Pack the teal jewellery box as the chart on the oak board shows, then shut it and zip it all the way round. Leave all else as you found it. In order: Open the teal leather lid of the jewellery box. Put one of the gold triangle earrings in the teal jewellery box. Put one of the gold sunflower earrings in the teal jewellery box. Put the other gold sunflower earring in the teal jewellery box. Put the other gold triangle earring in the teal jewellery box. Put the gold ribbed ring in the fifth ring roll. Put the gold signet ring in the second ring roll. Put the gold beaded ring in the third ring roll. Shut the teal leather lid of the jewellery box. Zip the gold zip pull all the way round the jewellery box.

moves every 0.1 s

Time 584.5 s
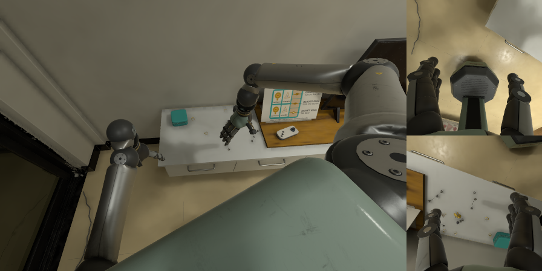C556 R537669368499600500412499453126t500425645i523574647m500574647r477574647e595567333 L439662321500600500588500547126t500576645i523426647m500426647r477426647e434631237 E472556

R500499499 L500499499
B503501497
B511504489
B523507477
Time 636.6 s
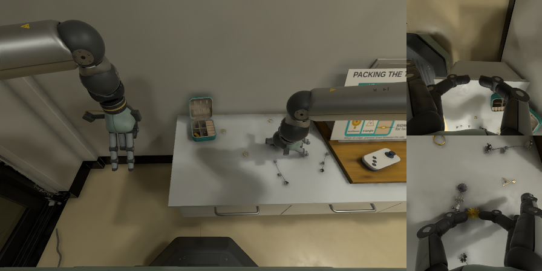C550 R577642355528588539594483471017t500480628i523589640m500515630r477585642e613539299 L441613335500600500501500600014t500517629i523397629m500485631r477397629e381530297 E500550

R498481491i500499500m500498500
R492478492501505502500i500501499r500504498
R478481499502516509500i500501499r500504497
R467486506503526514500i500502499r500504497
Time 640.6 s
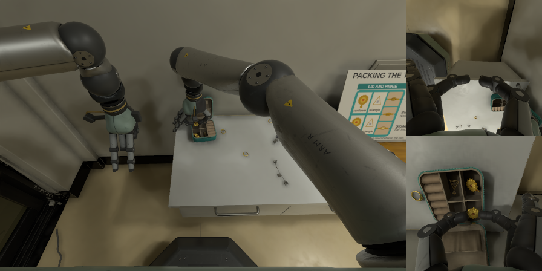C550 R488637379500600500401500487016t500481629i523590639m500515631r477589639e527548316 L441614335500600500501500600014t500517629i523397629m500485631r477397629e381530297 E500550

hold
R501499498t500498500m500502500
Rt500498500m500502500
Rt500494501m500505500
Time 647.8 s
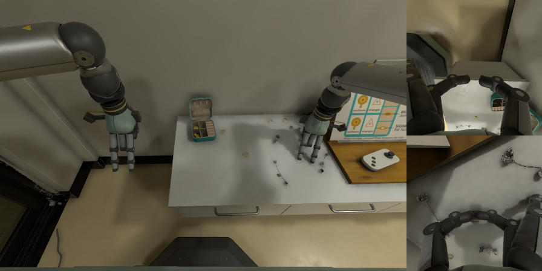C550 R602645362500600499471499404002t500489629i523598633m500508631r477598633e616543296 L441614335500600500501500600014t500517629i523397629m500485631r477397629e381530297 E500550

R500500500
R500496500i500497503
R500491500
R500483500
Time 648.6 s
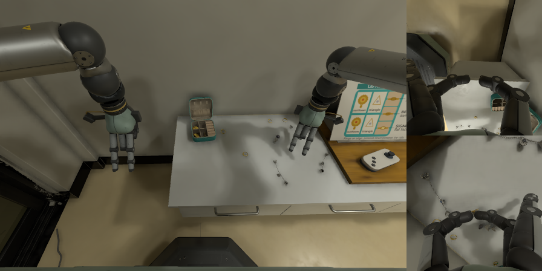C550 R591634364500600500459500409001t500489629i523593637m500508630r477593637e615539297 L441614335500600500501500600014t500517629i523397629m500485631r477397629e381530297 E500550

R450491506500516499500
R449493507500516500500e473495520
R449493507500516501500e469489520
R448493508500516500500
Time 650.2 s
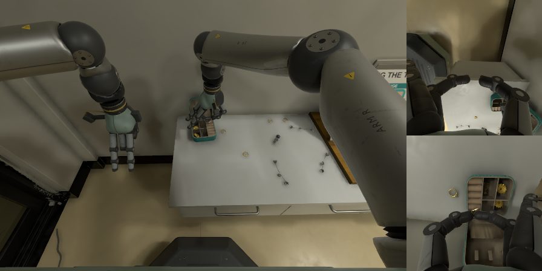C550 R502628378500600500402500480001t500489629i523593637m500507630r477593637e548537320 L441614335500600500501500600014t500517629i523397629m500485631r477397629e381530297 E500550

R469503504501510501500
R484501502
R495500500500501500500
hold
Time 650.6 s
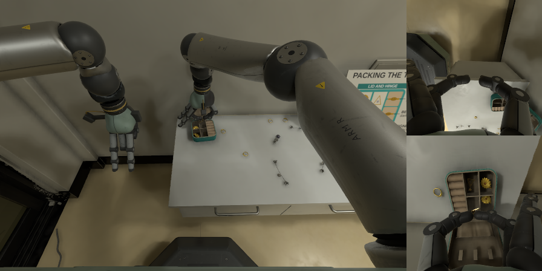C550 R496629379500600500401500487001t500489629i523593637m500507630r477593637e537541318 L441614335500600500501500600014t500517629i523397629m500485631r477397629e381530297 E500550

hold
hold
Rt500502498i500503498
R502499499
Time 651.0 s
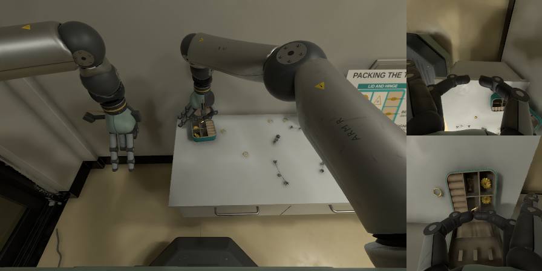C550 R496629379500600500401500486000t500490628i523594636m500506630r477593637e537541318 L441614335500600500501500600014t500517629i523397629m500485631r477397629e381530297 E500550

R503499498t500502499m500498499
Rt500501500
hold
hold
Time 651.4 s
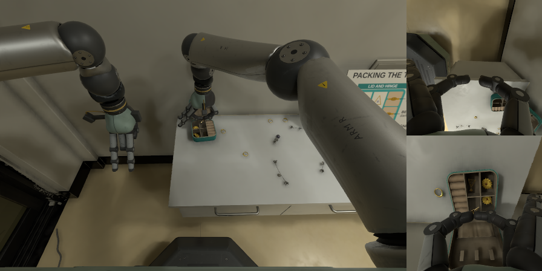C550 R496629379500600500401500486000t500490628i523596635m500506630r477593637e538541319 L441614335500600500501500600014t500517629i523397629m500485631r477397629e381530297 E500550

hold
R501501499
R500507499
R500513499500501500500
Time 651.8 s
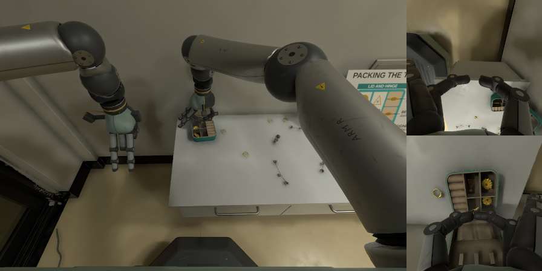C550 R496631379500600500401500486000t500490628i523596635m500506630r477593637e538541319 L441614335500600500501500600014t500517629i523397629m500485631r477397629e381530297 E500550

R500514498
R500512499
R501510499
R501509499r500503498
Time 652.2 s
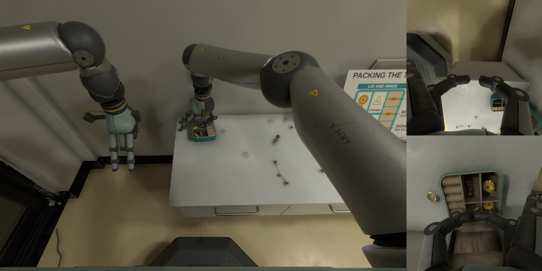C550 R496637379500600500401500487000t500490628i523596635m500506630r477592638e537545319 L441614335500600500501500600014t500517629i523397629m500485631r477397629e381530297 E500550

Rm500499500r500501499
Rt500499500m500501500r500501500
R500499498
Rt500498500m500502500r500499501
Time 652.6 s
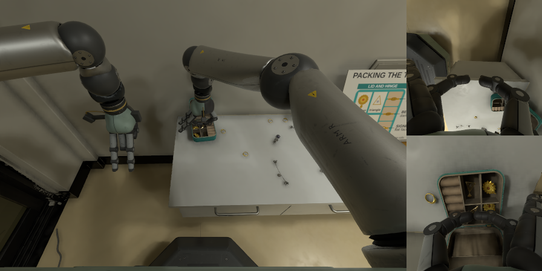C550 R496638378500600500401500487000t500489628i523596635m500507630r477593637e537546319 L441614335500600500501500600014t500517629i523397629m500485631r477397629e381530297 E500550

R501499499t500497500i500502499m500504500r500501499
Rt500495500i500504497m500507500r500506495
Ri500505496m500506501r500508493
hold
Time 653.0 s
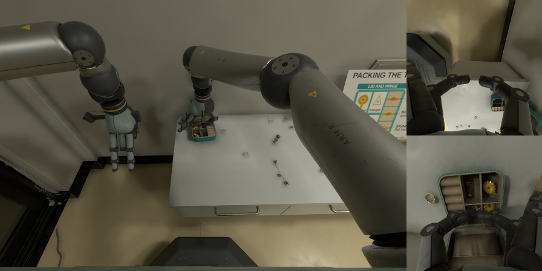C550 R496638379500600500401500487009t500485628i523599632m500513630r477595636e537546319 L441614335500600500501500600014t500517629i523397629m500485631r477397629e381530297 E500550

Ri500503497r500507494
Rr500507494
Rr500504497
Ri500503497m500501500r500504497
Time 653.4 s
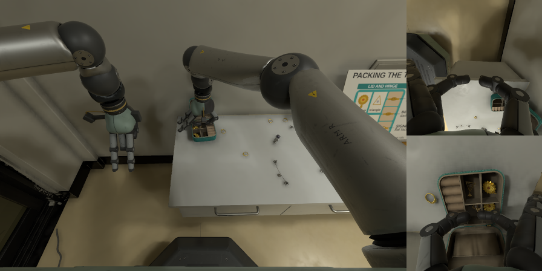C550 R496638379500600500401500487011t500485628i523599633m500513630r477598633e537546319 L441614335500600500501500600014t500517629i523397629m500485631r477397629e381530297 E500550

hold
Rm500502500
Rm500501500r500502498
hold
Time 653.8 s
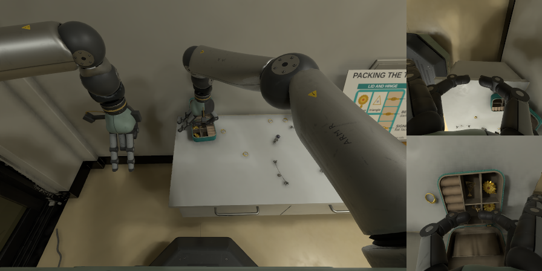C550 R496638379500600500401500487012t500484628i523598633m500514630r477599632e537546319 L441614335500600500501500600014t500517629i523397629m500485631r477397629e381530297 E500550

R501497499
R501487499
R504476499t500498500m500502500r500504497
R523477502501498500500t500494500m500505500
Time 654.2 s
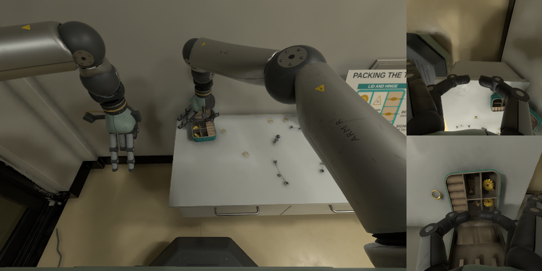C550 R498631379500600500401500487014t500484628i523598633m500515630r477600632e538543319 L441614335500600500501500600014t500517629i523397629m500485631r477397629e381530297 E500550

R544485505502495500500t500491501m500509500
R555493506502494501500t500491501m500509500e552488503
R556497507502494501500e549489499
R556499506502495501500
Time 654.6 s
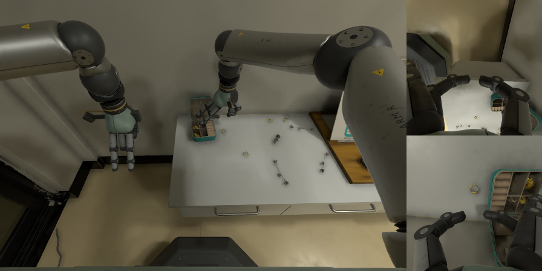C550 R520628382499600504402500478031t500475629i523598633m500524630r477602630e559536320 L441613335500600500501500600014t500517629i523397629m500485631r477397629e381530297 E500550

R555500506502495501500t500498500
R557501507502494501500
R556501507503494501500
R556502507503495500500
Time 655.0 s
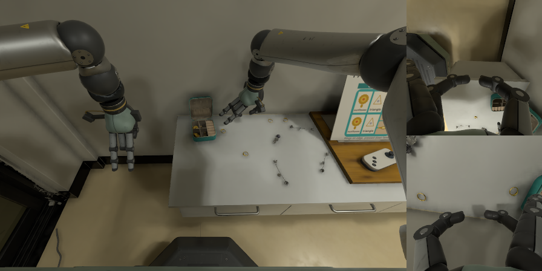C550 R545629385497600507405499470033t500474629i523598633m500525630r477602629e578535317 L441613335500600500501500600014t500517629i523397629m500485631r477397629e381530297 E500550

R556503507502495500500
R555504508502494501500
R554505507502494501500
R546506505502496500500
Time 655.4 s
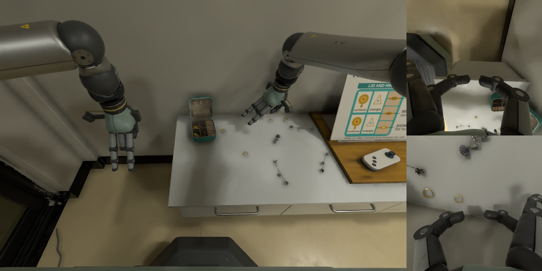C550 R568631389495599510407499462033t500474629i523598633m500525630r477602629e590536313 L441613335500600500501500600014t500517629i523397629m500485631r477397629e381530297 E500550

R535506503502497500500
R518503502502498500500
hold
R500499499
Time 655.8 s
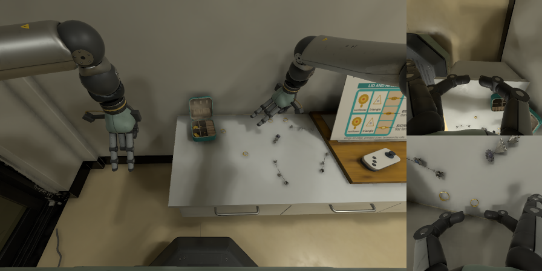C550 R575633390495599511408500460033t500474629i523598633m500525630r477602629e594538311 L441613335500600500501500600014t500517629i523397629m500485631r477397629e381530297 E500550

hold
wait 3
R499499500
hold
R499499499
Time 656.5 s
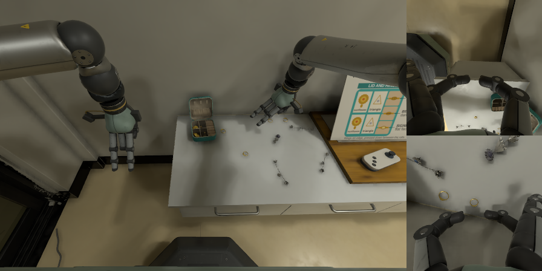C550 R575633390495599511408500460033t500474629i523598633m500525630r477602629e593538311 L441613335500600500501500600014t500517629i523397629m500485631r477397629e381530297 E500550

hold
hold
R499510502500502500500
R498521504500503500500
R497524504
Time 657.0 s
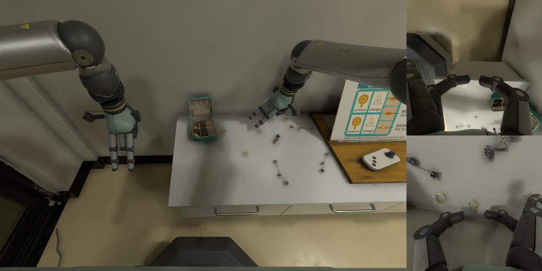C550 R574636391495599511408500462033t500474629i523598633m500525630r477602629e592541313 L441613335500600500501500600014t500517629i523397629m500485631r477397629e381530297 E500550

R498519503500501500500
R500515501
R500510499
R500505499i500502498
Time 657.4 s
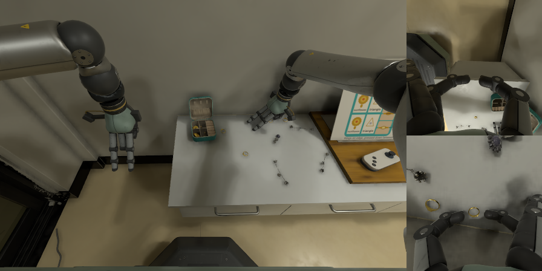C550 R574644392495599511407499463033t500474629i523600631m500525630r477602629e590545314 L441613335500600500501500600014t500517629i523397629m500485631r477397629e381530297 E500550

Ri500502498
Ri500503498
hold
Ri500503497m500500501
